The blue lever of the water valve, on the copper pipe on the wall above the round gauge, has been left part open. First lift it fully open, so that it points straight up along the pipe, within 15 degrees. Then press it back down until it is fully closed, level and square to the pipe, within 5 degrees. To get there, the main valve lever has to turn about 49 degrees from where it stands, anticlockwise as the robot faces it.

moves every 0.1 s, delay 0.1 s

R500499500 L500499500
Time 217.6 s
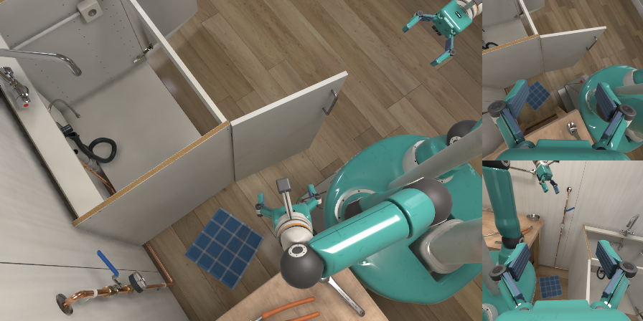C574 R608707381424507436436479574096e691691359 L526711292499573568598487515096e589686282

L494502499500497502500
L484506498499493505500
L473510496498489509500
L466513495498487511500
L462515494498485511500
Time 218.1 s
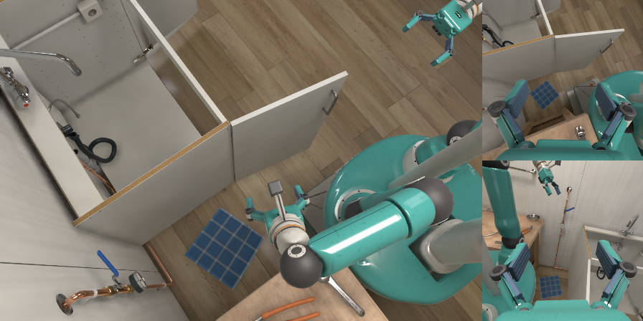C574 R608707381424507436436479574096e691691359 L515716290481573565595498530096e590686283

L459516493498485512500
L457517493498485512500
L456518492498485512500
L456519491497484512500
L455519491497484512500
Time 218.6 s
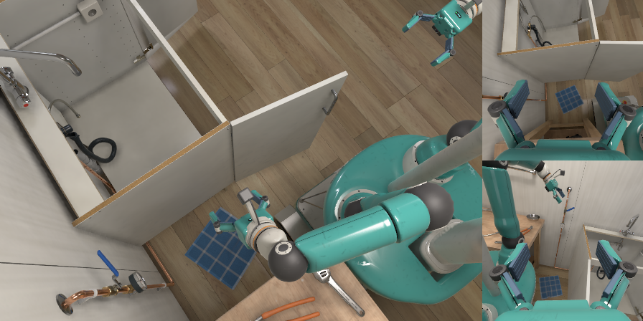C574 R608707381424507436436479574096e691691359 L492726286449568553582519554096e590686279

L456520491497484511500
L456520490497484511500
L458520489496484511500
L460520489495484510500
L462520489494484510500
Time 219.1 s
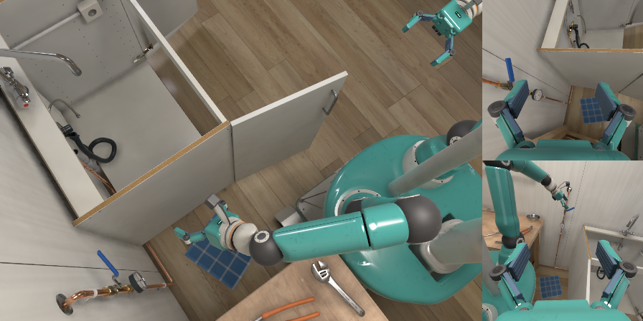C574 R608707381424507436436479574096e691691359 L469738281425559530558537573096e582687273

L463520489494484510500
L466519490493484509500
L469518490492484509500
L471516491492485509500
L474516492491486509500
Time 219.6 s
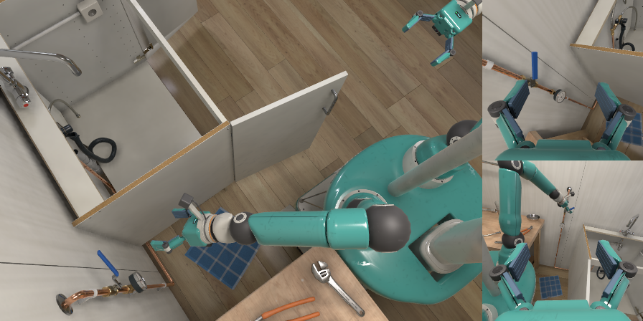C574 R608707381424507436436479574096e691691359 L451748275412547499528555579096e567690270

L476515492490486509500
L479513493490486508500
L481512494490486508500
L483511495489487509500
L485509496489488510500
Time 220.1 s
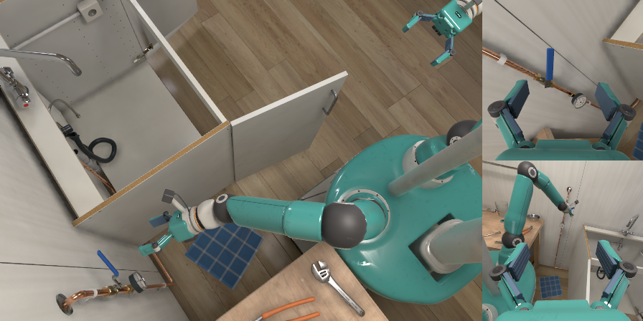C574 R608707381424507436436479574096e691691359 L439756271410530468499571570096e547696273

L487508496489488510500
L489507497489487509500
L490506497489487509500
L492505498490490509500
L495503499493492508500
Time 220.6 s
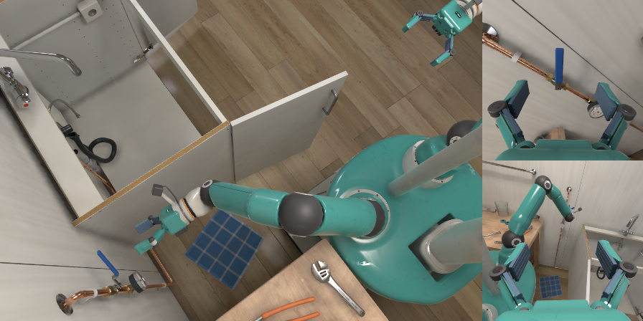C574 R608708381424507436436479574096e691691359 L433761270417506445472581551096e530708280

L498501499496495505500
L499500500498498502500
hold
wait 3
L501498499
L500497499
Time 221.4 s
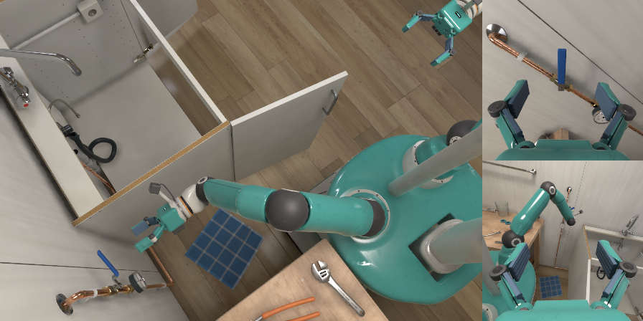C574 R608708381424507435436479574096e691691359 L432761270419500441466582547096e526711282

hold
hold
L499499498500500500476
L490498493
L479498488500500500460
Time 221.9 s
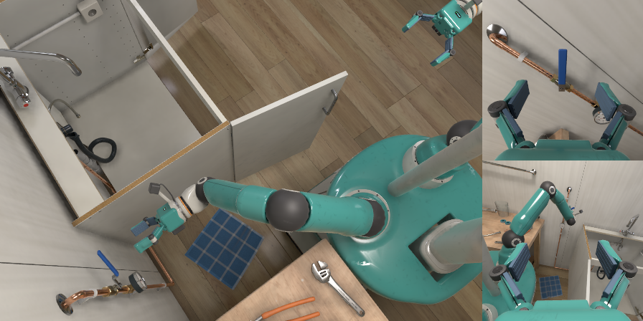C574 R608708381424507435436479574096e691691359 L432761269419500441466582547092e526711282

L472498484500500500464
L470498483501500500466
L473498483
L478498485500500501489
L484499488
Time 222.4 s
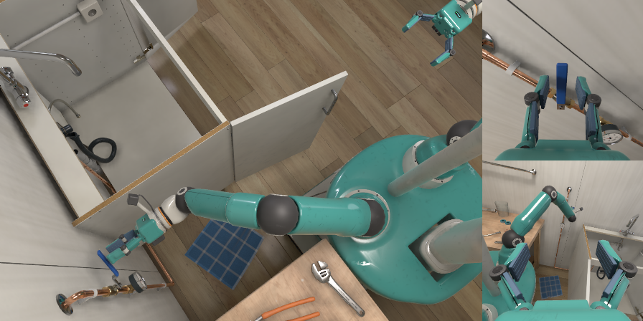C574 R608708381424507436436479574096e691691359 L417760261419500441466581547040e520718280

L490499492
L495499496
hold
hold
L501499500500500500464
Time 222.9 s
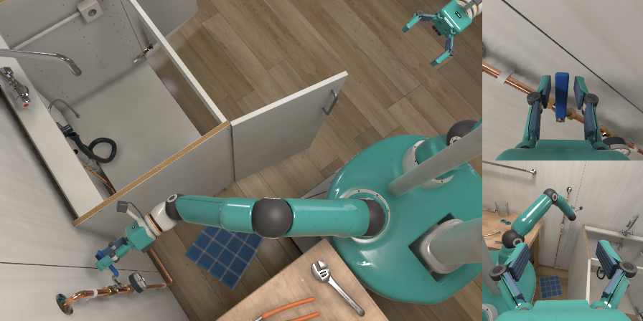C574 R608708381424507435436479574096e691691359 L413760258419500441465581547036e519720280

hold
hold
hold
hold
hold
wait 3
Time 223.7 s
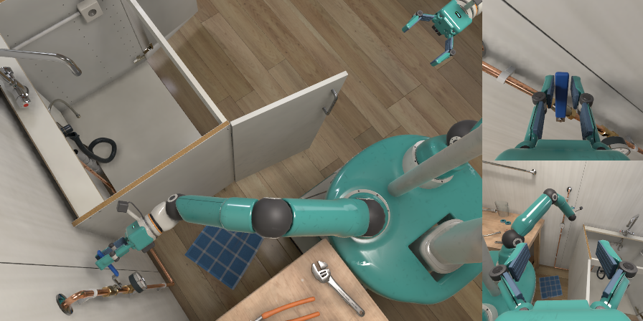C574 R608707381424507435436479574096e691691359 L413760258419499441465581547017e519720280

hold
hold
hold
hold
hold
L501496498504501502500
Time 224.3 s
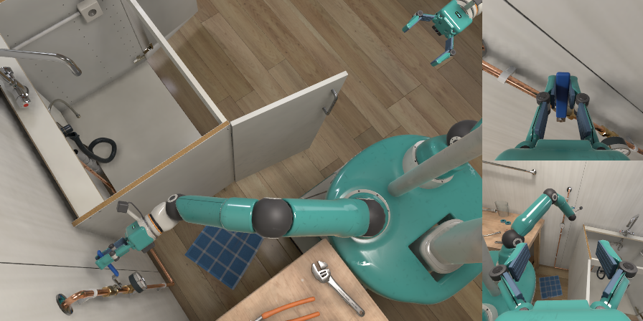C574 R608707381424507435436479574096e691691359 L413760258419499441465581547017e519720280

L503492496509501506500
L505488492515500511500
L508484489519500514500
L510482487520499516500
L510483486520499516500
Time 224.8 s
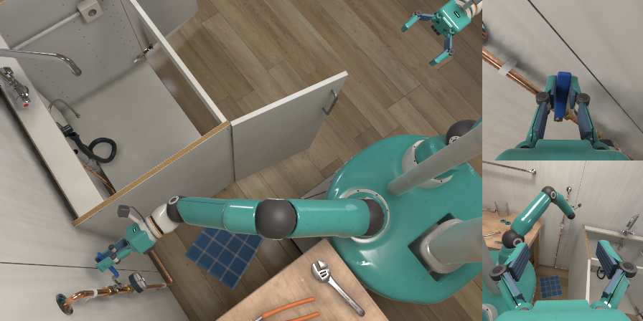C574 R608708381424507435436479574096e691691359 L415757256418501442457565562018e522717278

L511485485519499516500
L511486485519499515500
L512488484519499515500
L512489483520498515500
L512491483520498515500
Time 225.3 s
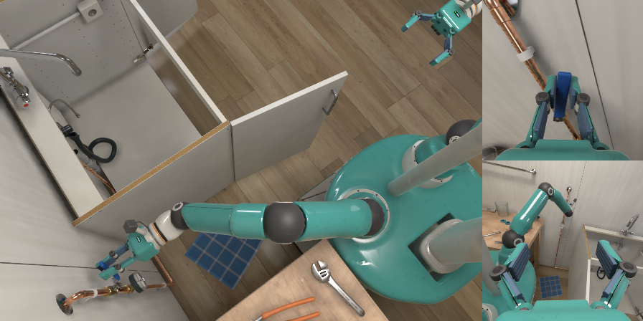C574 R608708382424507435436479574096e691691359 L418753251418501443446534577018e526712275

L513492483519498515500
L513494482519498515500
L513496483519498514500
L511497485517498512500
L509499487513498509500
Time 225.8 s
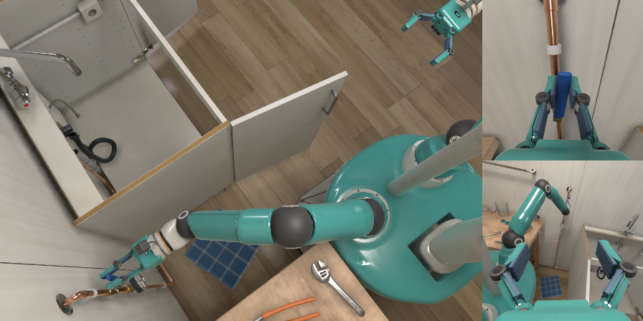C574 R608708382424507435436479574096e691691359 L422751245418500443443501582018e529710273

L507499490509498506500
hold
hold
L502499497500498500500
L500499500495498497500
L497499505491499493500
